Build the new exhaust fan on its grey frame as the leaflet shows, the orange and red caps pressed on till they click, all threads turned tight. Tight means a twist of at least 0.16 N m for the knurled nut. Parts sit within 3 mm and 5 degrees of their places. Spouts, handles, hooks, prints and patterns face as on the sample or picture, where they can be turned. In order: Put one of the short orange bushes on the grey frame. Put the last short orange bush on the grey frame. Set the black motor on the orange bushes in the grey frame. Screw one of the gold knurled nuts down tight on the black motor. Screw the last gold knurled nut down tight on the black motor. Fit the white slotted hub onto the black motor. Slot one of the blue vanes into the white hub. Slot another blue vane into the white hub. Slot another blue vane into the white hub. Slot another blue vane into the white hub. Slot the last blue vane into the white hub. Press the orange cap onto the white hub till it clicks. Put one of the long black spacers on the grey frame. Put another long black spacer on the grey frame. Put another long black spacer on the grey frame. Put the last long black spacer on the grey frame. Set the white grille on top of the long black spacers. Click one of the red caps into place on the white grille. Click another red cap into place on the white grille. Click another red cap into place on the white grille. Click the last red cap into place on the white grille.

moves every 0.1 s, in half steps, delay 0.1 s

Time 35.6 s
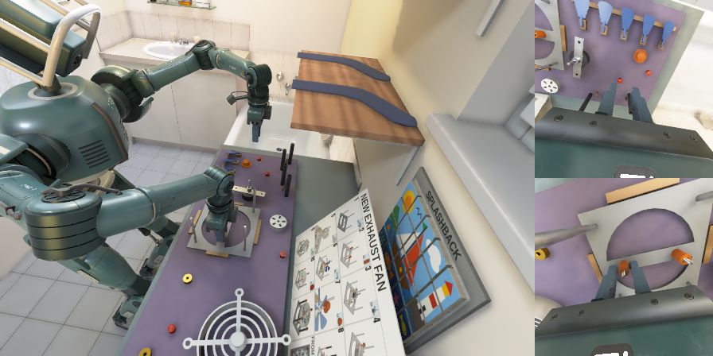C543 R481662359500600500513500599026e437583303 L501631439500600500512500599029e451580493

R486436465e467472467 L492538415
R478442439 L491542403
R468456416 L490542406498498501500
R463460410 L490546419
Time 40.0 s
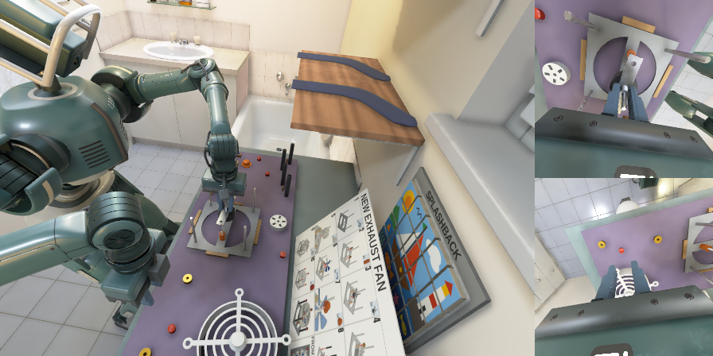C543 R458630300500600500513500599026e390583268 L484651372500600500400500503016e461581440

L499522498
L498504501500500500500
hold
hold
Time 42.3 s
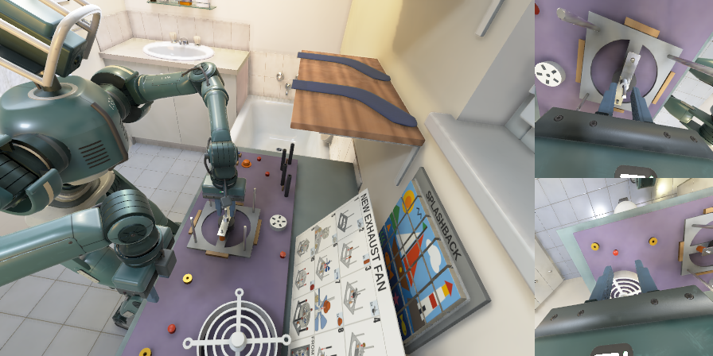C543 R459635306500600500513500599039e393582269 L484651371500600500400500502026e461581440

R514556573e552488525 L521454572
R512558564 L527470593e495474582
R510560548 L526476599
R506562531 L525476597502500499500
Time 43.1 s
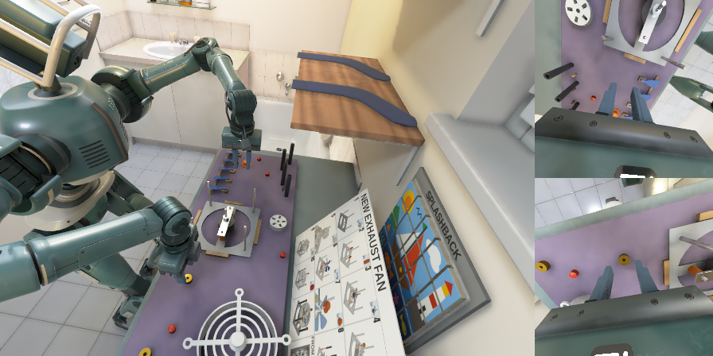C543 R463660326500600499513501599039e411584276 L493634408500600499400500502026e457573472

L527476600
L526476599e473498556
L526480592
R500498500 L519494566
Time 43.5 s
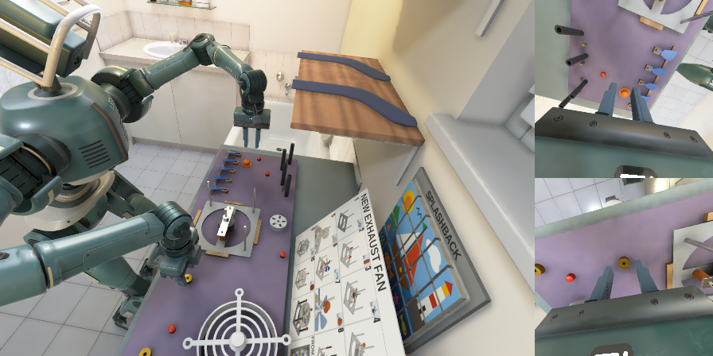C543 R463663326500600499513501599039e411585276 L499629430500600499400500502026e451573487

L511510537
L505512516
hold
hold
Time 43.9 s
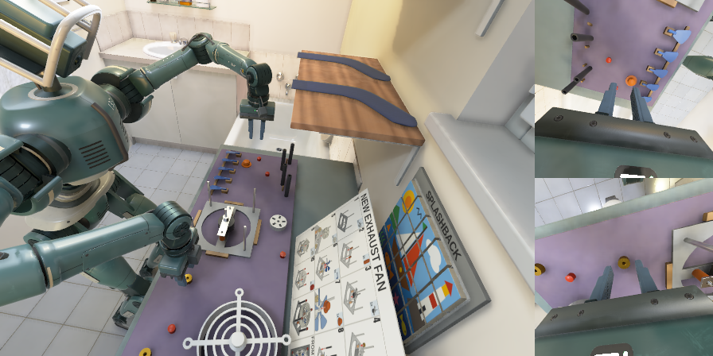C543 R463662326501600499513501599039e411585276 L501630440500600500400500502026e449575493

hold
R500512500
R500522500
R500526500
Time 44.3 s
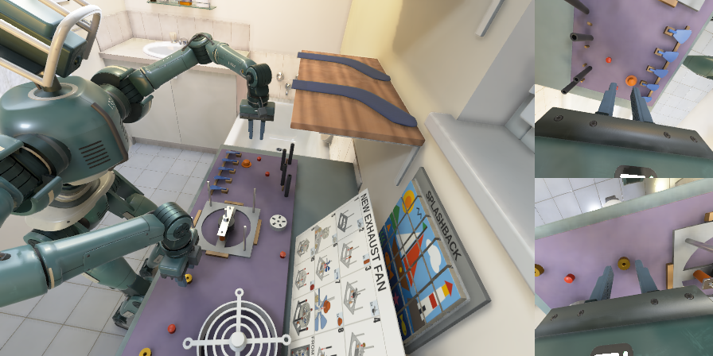C543 R463664326500600499513501599039e412585276 L501630440500600500400500502026e449575493

R500524500500500500479
R500516500
R500508500
hold
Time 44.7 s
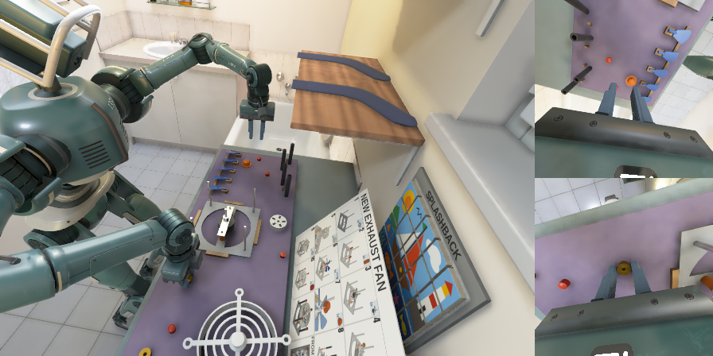C543 R463668326501600499513501599022e413587277 L501630440500600500400500502026e449575493

hold
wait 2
R500480500
R501458502
R503434508500496500500
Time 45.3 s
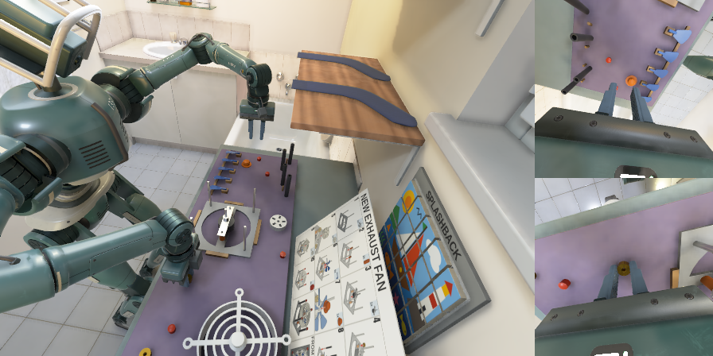C543 R463667326501600499513501599021e413587276 L501630440500600500400500502026e449575493

R508422519500492500500
R519430544500482500500
R528446569500472500500
R534464590501464502500e564472559
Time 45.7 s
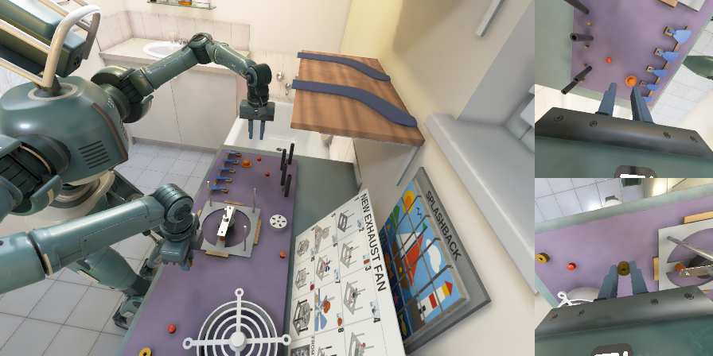C543 R465652331501600499506501600021e413581279 L501630440500600500400500502026e449575493

R536480599501460502500e568480568
R537486600502460499500e567492572
R537486600502460499500e560494577
R539486599502460499500e555496581
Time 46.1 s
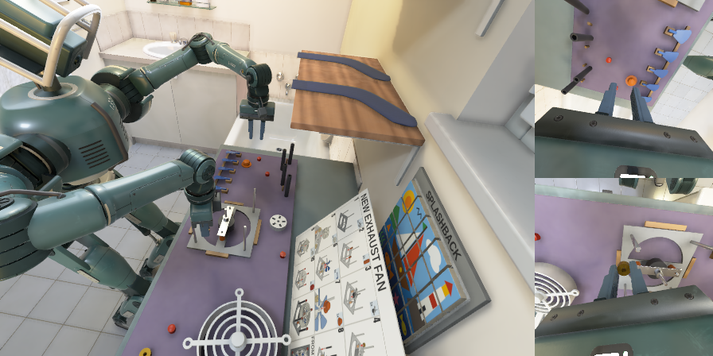C543 R473646352500600500476500597021e428577294 L501630440500600500400500502026e449575493

R539488599502460499500e552502583
R533498588499464498500
R529512576499468498500
R521530552502478499500
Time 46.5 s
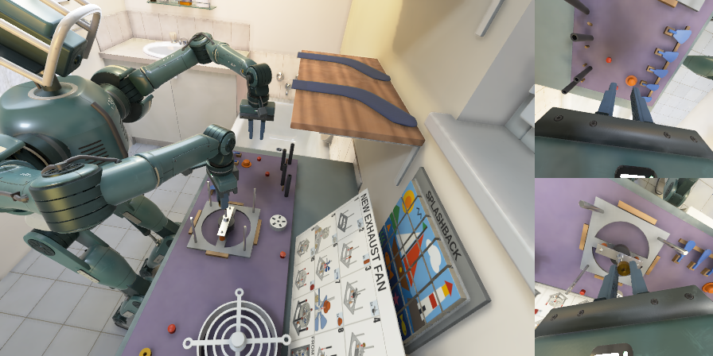C543 R481643374500600500449500586021e440577312 L501630440500600500400500502026e449574493

R511542527502488499500
R505544509
R501538504
R500522500500500500500
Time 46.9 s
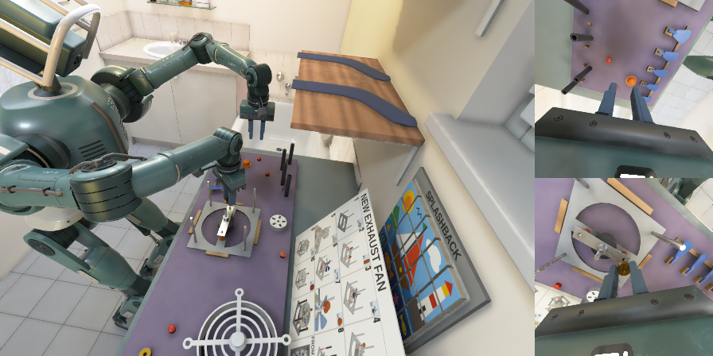C543 R484653382500600500439500579021e444584320 L501630440500600500400500502026e449574493

hold
hold
R500500500
hold
R500504500
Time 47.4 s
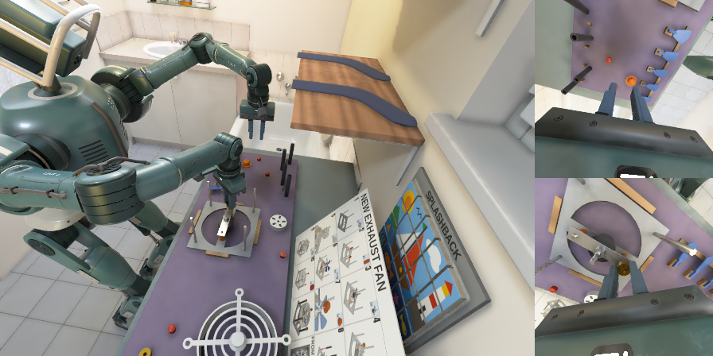C543 R484655382500600500439500579021e444584319 L501630440500600500400500502026e449574493

R500506500
R500508500
R500508500
R500508500
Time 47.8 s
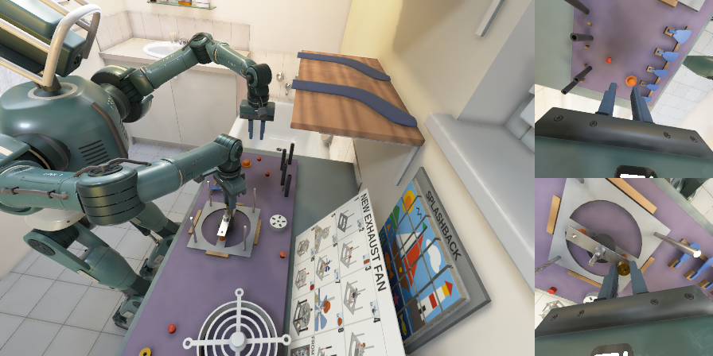C543 R484656382500600500439500579021e445585320 L501630440500600500400500502026e449574493

R500508500
R500508500
R500508500
hold
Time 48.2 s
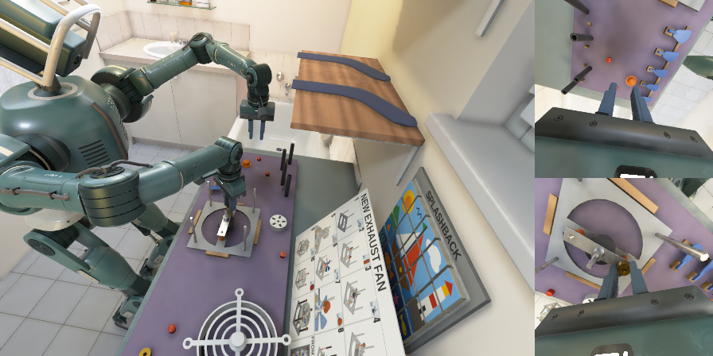C543 R484658382500600500439500579021e445586320 L501630440500600500400500502026e449574493

hold
R500502500500526500500e498490504
R500502500500556500500
R500502500500580500500
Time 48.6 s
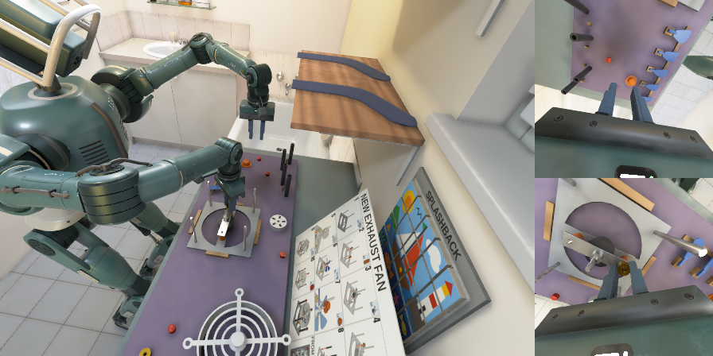C543 R484658382500600500451500587021e445585320 L501630440500600500400500502026e449575493

R500502500500596500500
R500502500500604500500
R500502500500604500500e496480508
R500502500500604500500
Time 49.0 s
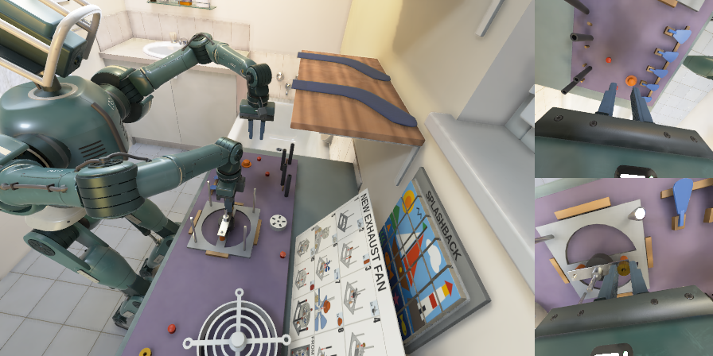C543 R484658382500600500521500598021e444583321 L501630440500600500400500502026e449575493

R500502500500604500500
R500502500500604500500
R500502500499604498500e495478514
R502502499500604500500
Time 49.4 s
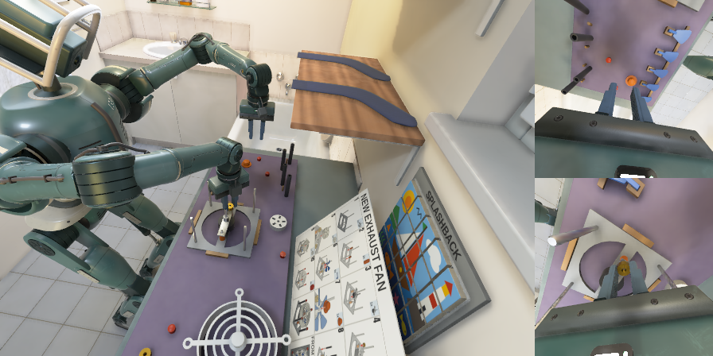C543 R484658382500600500585500552021e444579323 L501630440500600500400500502026e449575493

R502502499500604500500
R502502499500604500500e494476518
R502502499500604500500
R500502497497604500500
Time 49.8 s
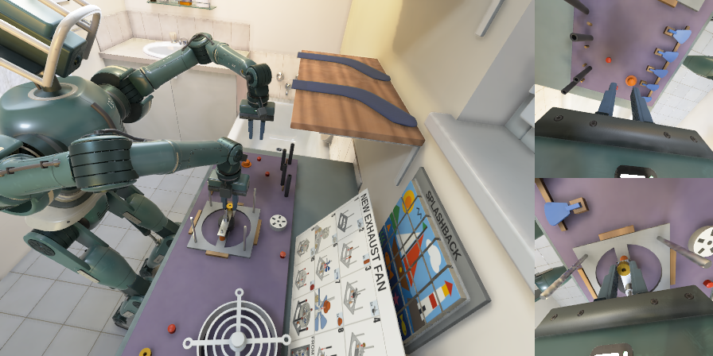C543 R484658382500600500597500477021e442574326 L501630440500600500400500502026e449575493

R500502497497606500500
R502502499500604500500e497490510
R502502499500604500500e500496503
R502502499500604500500e500500500
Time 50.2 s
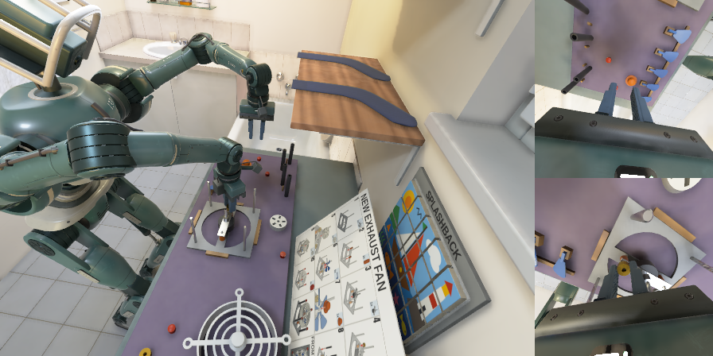C543 R484658382500600500542500409021e441570329 L501630440500600500400500502026e449575493

R502502499499604498500e500498503
R502502499499604498500e500500500
R502502499500604500500e502504499
R502502499500604500500e501500502
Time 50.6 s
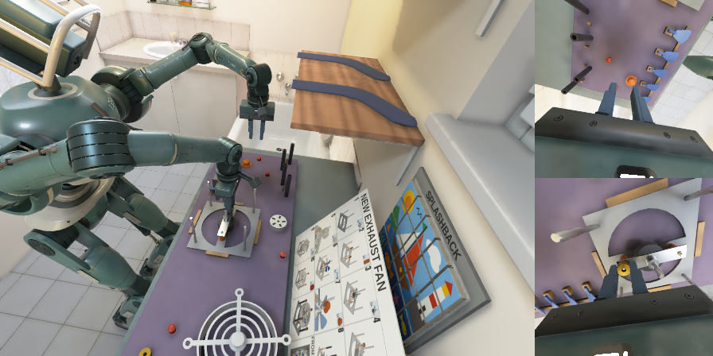C543 R484658382500600500473500404021e441570329 L501630440500600500400500502026e449575493

R502502499500602500500e501500502
R502502499500604500500e500498503
R502502499500606500500e500502500
R502502499500604500500
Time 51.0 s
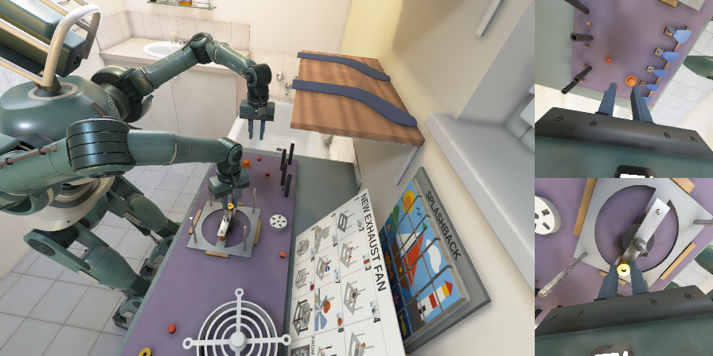C543 R484658382500600500412500452021e441569330 L501630440500600500400500502026e449575493

R502502499500600500500
R502502499500586500500
R502502499500566500511
R502502499497538500500e499496506
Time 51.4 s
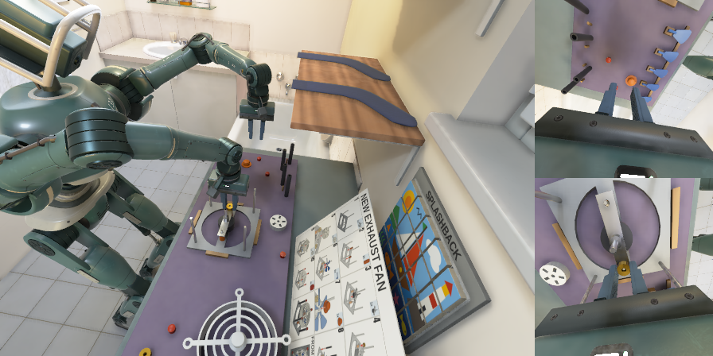C543 R483658382500600501402500519021e440567332 L501630440500600500400500502026e449575493

hold
hold
hold
hold
R500500500501472502500
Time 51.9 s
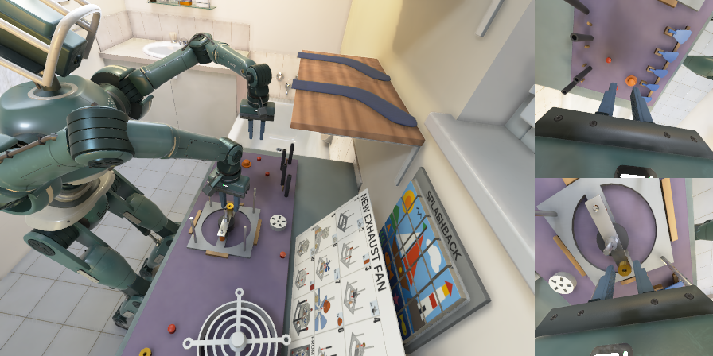C543 R484659382501600499404501530032e440567333 L501630440500600500400500502026e449574493

R498498501501444502500
R498498501500420500500
R500500500500402500500
R500500500500398500500
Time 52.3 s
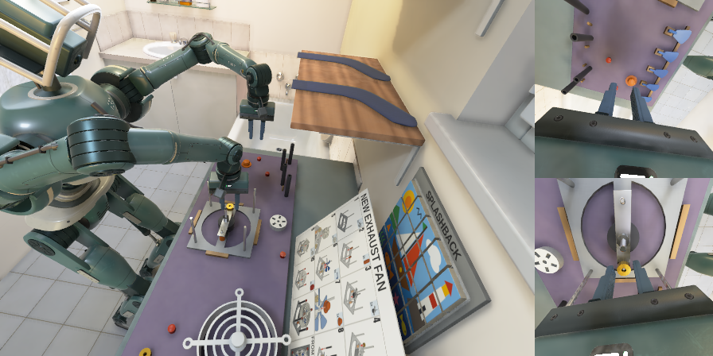C543 R483658382500600500402500482032e441569330 L501630440500600500400500502026e449574493

R500500500500394500500
R498500501500396500500
R500500503500394500500
R500500500500394500500
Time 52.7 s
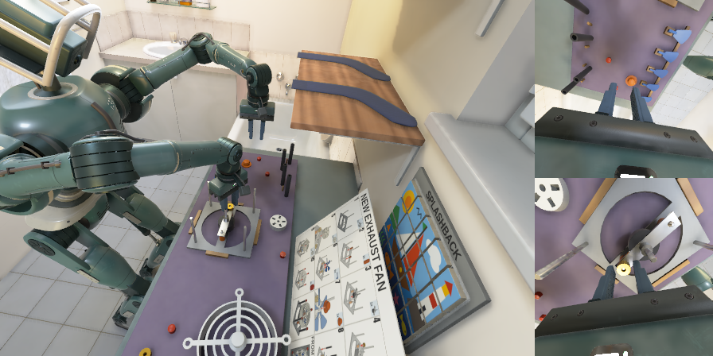C543 R483658382500600500445500417032e443574326 L501630440500600500400500502026e449574493

R500500500500396500500e502516486
R500500500501394502500
R500500500501394502500
R500500500500394500500
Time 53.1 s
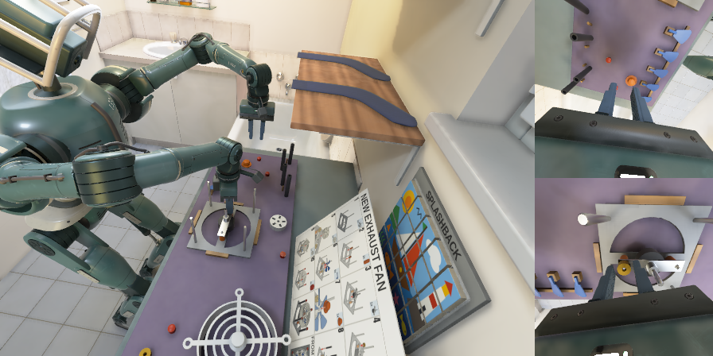C543 R484658382500600500522500402032e444579323 L501630440500600500400500502026e449575493

R498500501500396500500e502512493
R498500501500396500500
R500500500500396500500
R500502500500396500500
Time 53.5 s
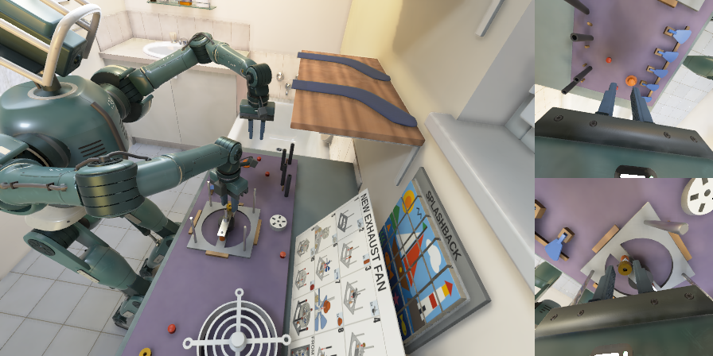C543 R483658382500600499586499448032e444582321 L501630440500600500400500502026e449574493

R501500502501396502500
R500500500500394500500e502512496
R500500500500394500500
R500500500500396500500
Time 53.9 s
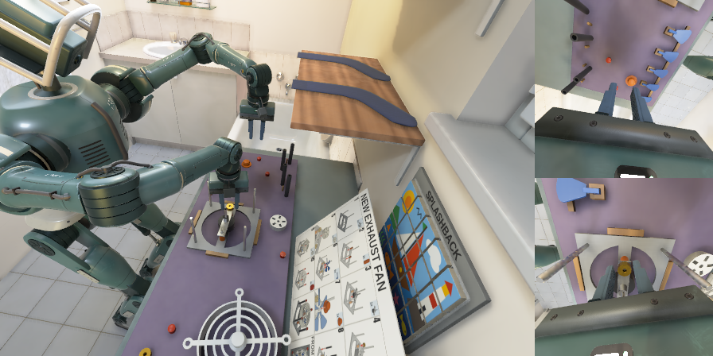C543 R483658382500600500593500536032e445587319 L501630440500600500400500502026e449574493

R500500500500396500500
R500500500501396502500
R500500500501394502500e502508499
R500500500500394500500
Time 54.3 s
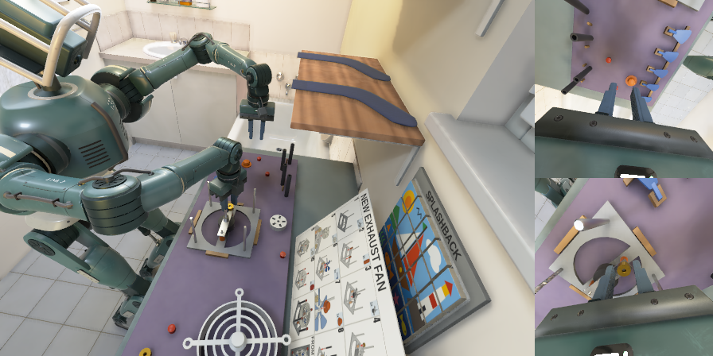C543 R484658382500600500548500588032e445590318 L501630440500600500400500502026e449574493

R498500501500396500500
R500502500500394500500
R502500499500398500500
R500500500500412500500
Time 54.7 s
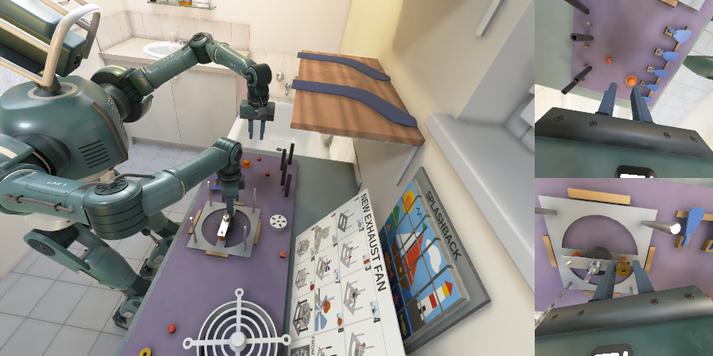C543 R484658382500600500462500592032e446592318 L501630440500600500400500502026e449574493

R500500500500438500486
R500500500500490500500
R500500500500544500500e498490501
R500500500500580500500
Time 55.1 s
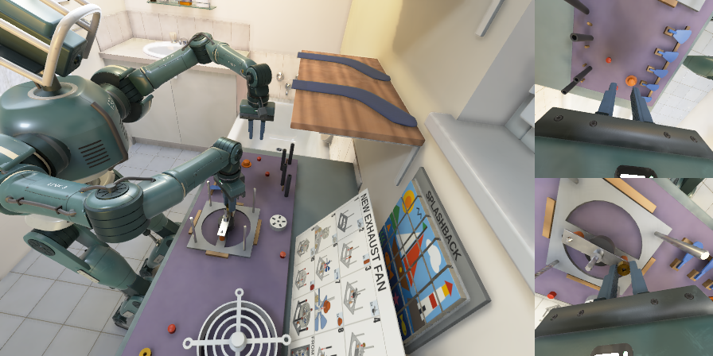C543 R484658382500600500446500584021e446593317 L501630440500600500400500502026e449574493

R500500500500600500500
R500500500500608500500
R500500500500608500500e499484506
R500500500500610500500
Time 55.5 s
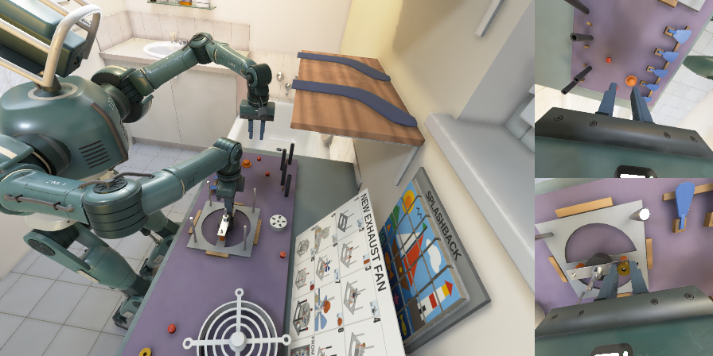C543 R484658382500600500519500598021e445591318 L501630440500600500400500502026e449575493

R500500500500608500500
R500500500500608500500
R500500500500610500500
R500500500498608501500e499484508
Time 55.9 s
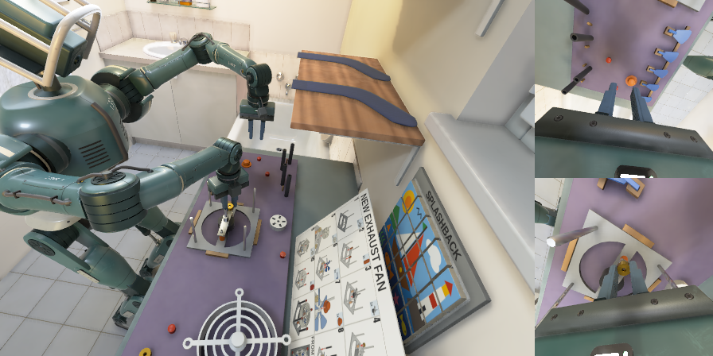C543 R484658382501600500585499552021e445588319 L501630440500600500400500502026e449575493

R500500500498608501500
R500500500500608500500
R500500500500610500500
R500500500500608500500
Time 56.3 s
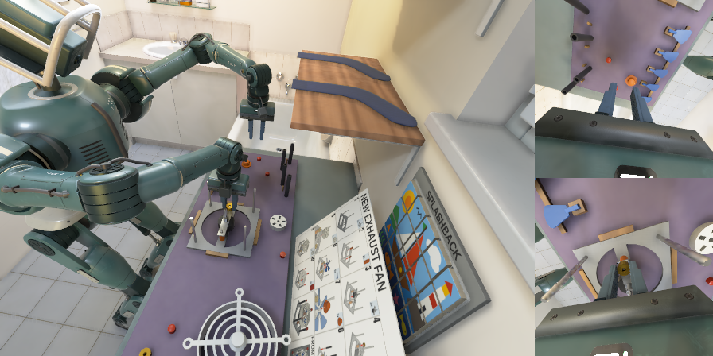C543 R483658382500600500596500472021e445585320 L501630440500600500400500502026e449574493

R500500500500608500500e496476511
R500500500500608500500
R500500500499608498500
R500500500499610498500
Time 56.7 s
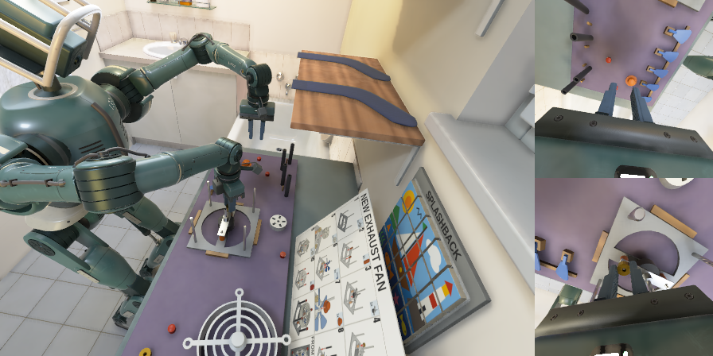C543 R483658382500600500545500411021e444581322 L501630440500600500400500502026e449575493

R500500500500608500500
R500500500500608500500
R502500499500610500500
R502500499500608500500
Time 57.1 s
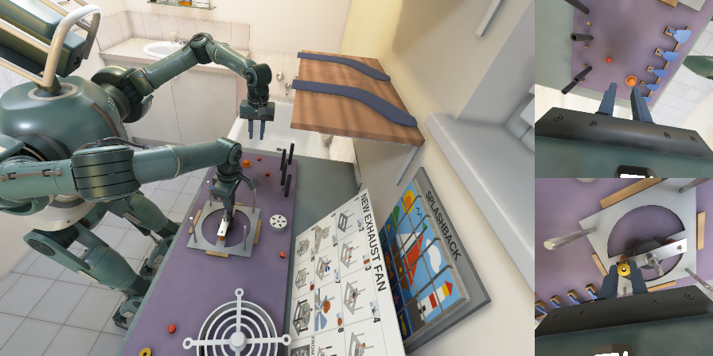C543 R483658382501600500464500407021e443577324 L501630440500600500400500502026e449575493

R502500499500608500500e493474521
R500500500500608500500
R500500500500610500500
R500500500500608500500
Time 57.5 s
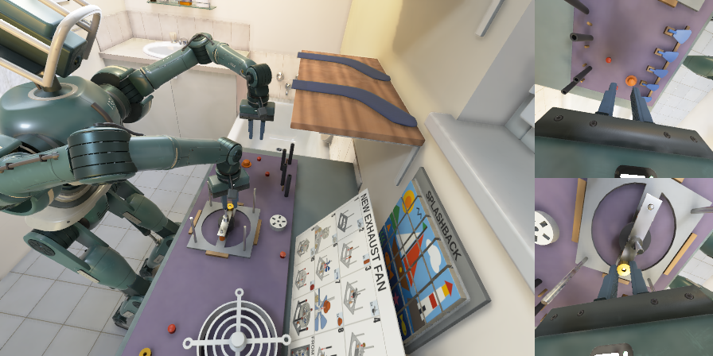C543 R484658382501600500407501464021e442572328 L501630440500600500400500502026e449575493

R500500500500606500500
R500500500500590500500
R500500500500568500511
R500500500500540500500
